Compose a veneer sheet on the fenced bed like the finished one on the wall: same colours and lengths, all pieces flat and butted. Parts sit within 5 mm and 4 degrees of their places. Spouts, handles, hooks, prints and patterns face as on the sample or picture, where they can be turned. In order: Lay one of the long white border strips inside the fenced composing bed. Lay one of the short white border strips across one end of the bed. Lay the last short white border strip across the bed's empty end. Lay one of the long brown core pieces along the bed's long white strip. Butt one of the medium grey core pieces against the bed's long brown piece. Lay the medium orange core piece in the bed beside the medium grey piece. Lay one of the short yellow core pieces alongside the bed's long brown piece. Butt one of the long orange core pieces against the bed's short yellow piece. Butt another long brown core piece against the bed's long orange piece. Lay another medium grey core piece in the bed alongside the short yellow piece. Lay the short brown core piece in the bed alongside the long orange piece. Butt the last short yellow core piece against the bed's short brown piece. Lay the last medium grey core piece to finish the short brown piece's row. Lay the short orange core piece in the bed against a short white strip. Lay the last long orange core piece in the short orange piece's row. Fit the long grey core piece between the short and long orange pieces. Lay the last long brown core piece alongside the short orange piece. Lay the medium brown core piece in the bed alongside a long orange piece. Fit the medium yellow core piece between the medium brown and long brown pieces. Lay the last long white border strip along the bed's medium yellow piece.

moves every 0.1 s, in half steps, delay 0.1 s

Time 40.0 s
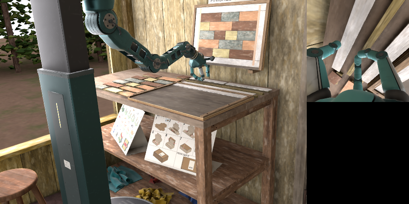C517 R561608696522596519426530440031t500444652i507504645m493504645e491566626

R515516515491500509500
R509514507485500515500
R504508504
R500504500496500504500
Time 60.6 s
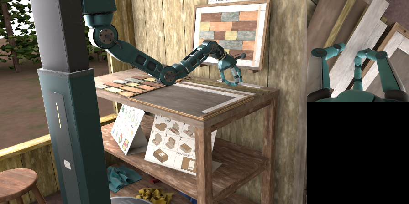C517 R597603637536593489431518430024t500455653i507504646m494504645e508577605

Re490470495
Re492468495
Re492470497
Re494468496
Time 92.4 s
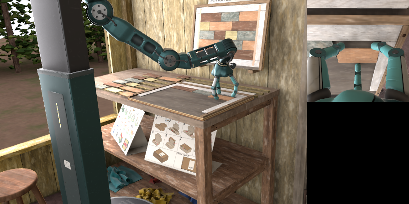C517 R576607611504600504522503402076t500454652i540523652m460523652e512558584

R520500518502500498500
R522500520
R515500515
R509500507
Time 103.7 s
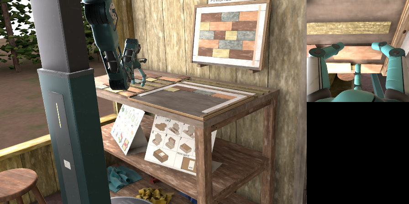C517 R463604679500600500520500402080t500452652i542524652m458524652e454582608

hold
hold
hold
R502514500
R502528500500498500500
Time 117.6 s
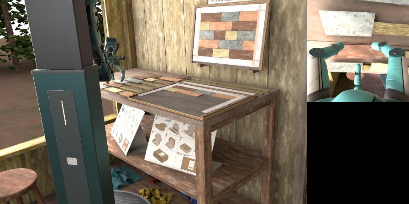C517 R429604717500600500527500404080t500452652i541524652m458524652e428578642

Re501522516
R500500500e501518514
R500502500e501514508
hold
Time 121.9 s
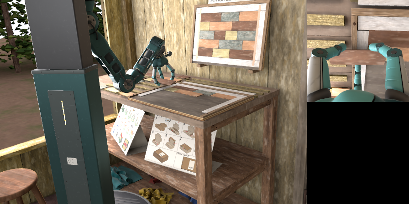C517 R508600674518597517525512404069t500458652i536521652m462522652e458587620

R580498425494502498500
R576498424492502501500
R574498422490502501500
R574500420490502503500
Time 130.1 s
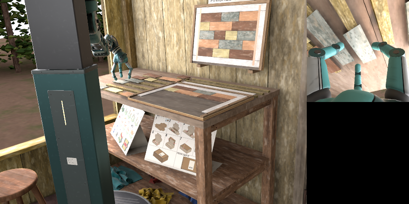C517 R439604735500600500404500528080t500452652i542524652m459524652e423549675

hold
R500514500
R500528498
R500532498
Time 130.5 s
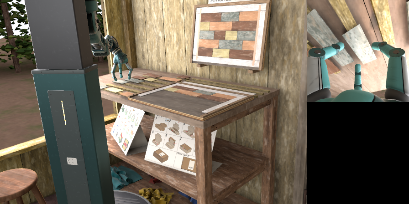C517 R439607735500600500404500528080t500452652i542524652m459524652e423550674

R500526500
R500514500
R500504500
hold
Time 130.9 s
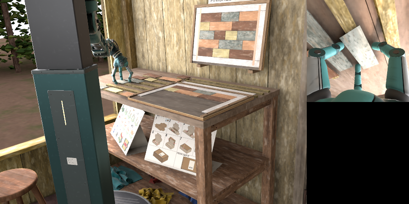C517 R439611735500600500404500528080t500452652i542524652m459524652e423550674

hold
Rt500503500i498499500m502499500
Rt500508500i493496500m507496500
Rt500501500i499499500m501499500
Rt500504499i494497499m506497499
R500498500i495497499m505497499
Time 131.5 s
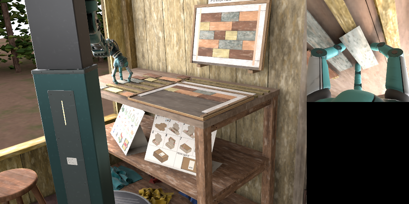C517 R439611735500600500404500528073t500456652i539522652m462522652e423550674

R500490500t500504500
R504478500
R522466494
R543462486502500500500i495497500
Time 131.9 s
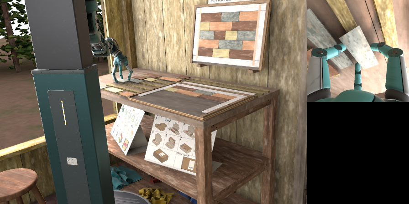C517 R439608735500600500404500528069t500458652i538522652m464521652e423550674

R566470473504502500500
R583482459508502497500
R590492449508500497500
R592496442508500495500
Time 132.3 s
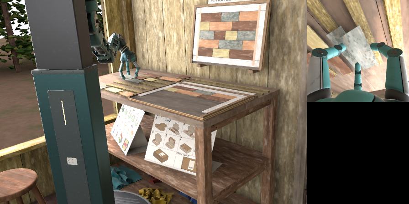C517 R454602729501600504404499529069t500458652i538522653m464521652e430559669

R587496437506500496500
R585498431506502496500
R578498427
R574498422500500496500
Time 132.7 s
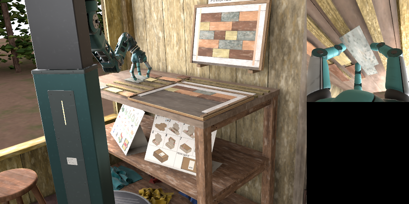C517 R473601715503600509405500530069t500458652i538522653m464521652e438570659

R569500416
R563500413498502498500
R557500409496502498500
R553502407
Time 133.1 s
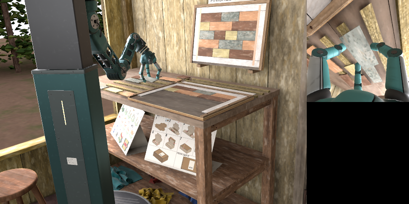C517 R487601697505600508405502530069t500458652i538522653m464521652e445578648

R546502404494500500500
R542502400494500502500
R536502399492500503500
R532500397492502505500
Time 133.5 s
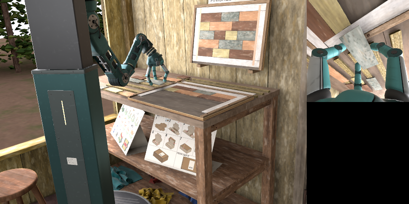C517 R497602676504600505405502530069t500458652i538522653m464521652e449584637

R528500397494502504500
R528502399494500504500
R529510413494500504500
R533518431
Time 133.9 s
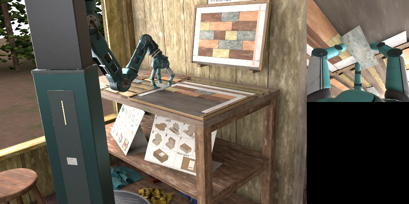C517 R504602655500600501405500531069t500458652i538522653m464521652e451588626

R528524454
R518524472
R509518489
R504512498
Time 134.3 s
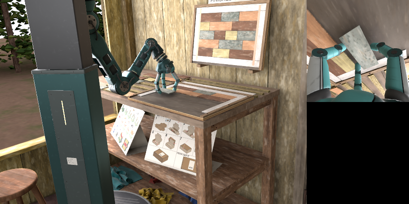C517 R509607646500600500405500531069t500458652i538522653m464521652e451590619

R500506500
R498504500
hold
hold
hold
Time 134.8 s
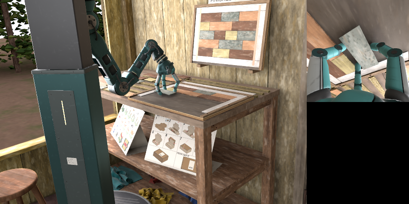C517 R509608646500600500405500531069t500458652i538522653m464521652e451590619

R500500500t500499500i498499500m499500500
Rt500497500i501501500m497502500
Rt500496500i502501500m496502500
Ri502501500m496502501
hold
Ri502501500m499501500
Ri501501500
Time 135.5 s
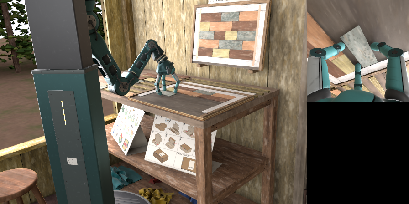C517 R509608646500600500405500531076t500454652i540523653m460523653e451590619

R500498500504500496500
R498494500511500487500
R502494506513500485500i499500500
R511496513
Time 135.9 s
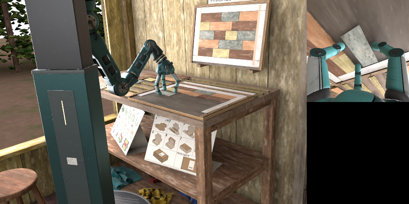C517 R509607646504600504405502531077t500454652i541524652m460523652e449591617

R520500520
R522502520
R515502515
R507500507
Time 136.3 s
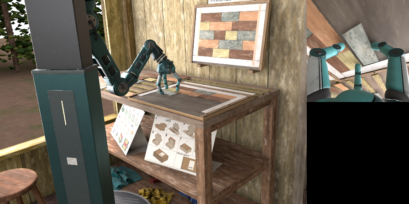C517 R512607649507600506405505531077t500454652i541523652m460523652e450591619

R502500504502500498500
hold
hold
hold
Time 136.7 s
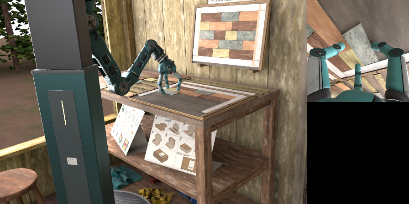C517 R513607651508599507405505531077t500454652i540523652m460523652e451590619

R498492502t500503500i497499500m502499500
R495482510t500508500i493496500m507496500
R497474536500494500500t500512500i490494500m510494500
R499474562502488498500t500504500i497498500m503498500
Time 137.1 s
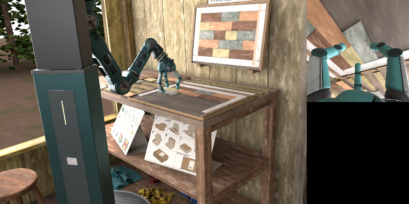C517 R512604652508599507405505531068t500459652i536521653m463521652e451590620

R503482580504478496500t500504499i494496499m506497499
R503492588504470496500t500502500i498499500m502499500
R501498590504464496500t500504500i496498500m504498500
R501500592505464494500i496498499m504498499
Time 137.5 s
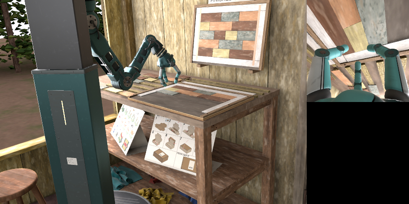C517 R513601669509599510401507513055t500465652i531518652m469518652e454586628

R503500590505464494500t500508498i489494497m511494497
R503498590505464494500t500501500i499499500m501499500
R503498590505464494500t500505499i495497499m505497499
R503498590505464494500t500496501i505503502m496503502
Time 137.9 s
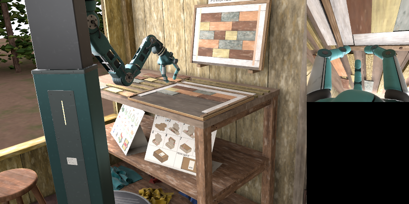C517 R513601689509598515402511487043t500470651i525514651m475515651e455583634

R501498590505464494500t500497501
R503498590505464494500
R507502588505466494500
R515506581505470494500
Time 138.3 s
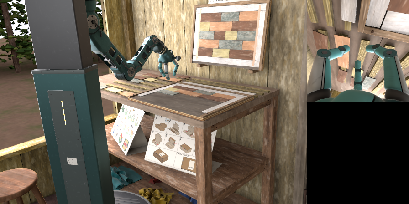C517 R513601708509597521409516462049t500467652i528516653m472516652e457578641

R528510568506482496500
R538512553506492498500
R537508535504498498500
R528502522
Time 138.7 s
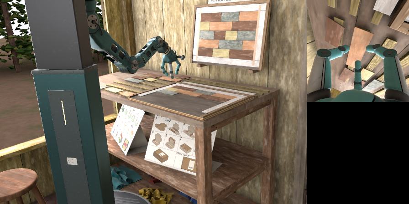C517 R519603722508597524414519452050t500467652i529517653m472516652e461570648

R515500509
R506500502
hold
hold
hold
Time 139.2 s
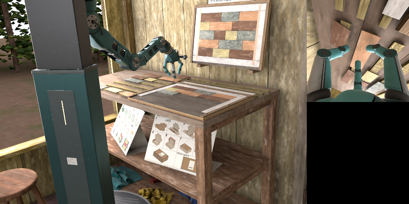C517 R522603724509596525414520452050t500467652i529517653m472516652e463567650

R500498500e502504502
Re502510504
Re504516504
R500500500e504518504
R500502500e502514504
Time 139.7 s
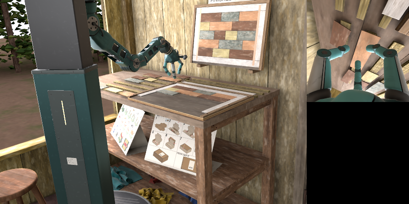C517 R522603724509596525414520452050t500467652i529517653m472516652e464569650

Re502506502
hold
hold
hold
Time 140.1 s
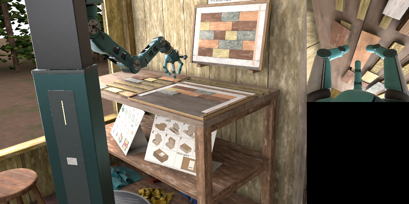C517 R522603724509596525414520452050t500467652i529517653m472516652e464571651

R500500500t500491500i496498500m504498501
Rt500488502i496498501
Rt500488501i492495497m508495497
Rt500488501i492495497m508495497
Rt500488500i492495497m508495497
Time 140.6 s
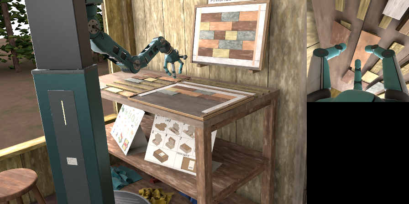C517 R522603724509596525414520452051t500456654i525514653m476514653e464571651

Rt500488500i492495497m508495497
Rt500488499i492496496m508496496
Rt500488499i493496496m508496496
Rt500490499i493496497m507496497
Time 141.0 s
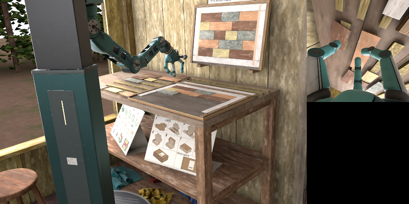C517 R522603724509596525414520452045t500441654i515508648m486508648e464571651

Rt500493499m506497497
Rt500494499i495497498m506497497
Rt500496500i495497498m506497498
R500502500t500499500i498499499m502499499
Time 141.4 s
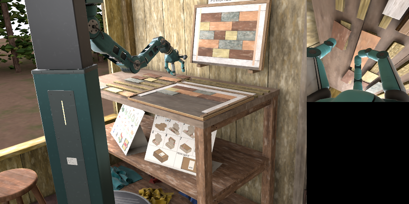C517 R522603724509596525414520452042t500431652i508505645m493504645e464571651

R509508507502500498500t500499500i498499499m502499499
R515516515504500496500t500499500m503498498
R522522520504500496500t500499500m502499499
R524524522504500496500t500499500
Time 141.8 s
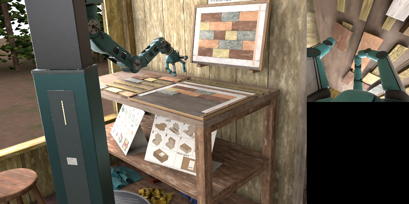C517 R524605726510596526415522453042t500428652i507504645m494504645e464570651

R524522520t500499500m502499499
R520522518500500500500
R515520515493500509500
R509516509485500517500t500499500
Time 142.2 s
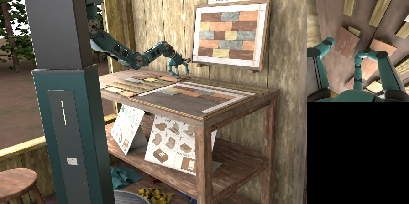C517 R528610730512596527415524453043t500427652i507504645m494504645e467565654

R502508504489502513500
hold
Rt500499500
hold
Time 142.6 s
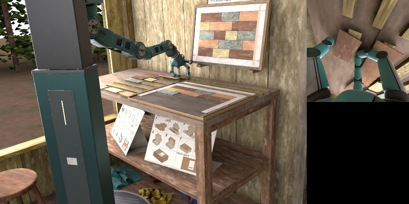C517 R529612731504598520413513452043t500426652i507504645m494504645e471554659

Rt500505501
hold
Rt500506501
Rt500506501
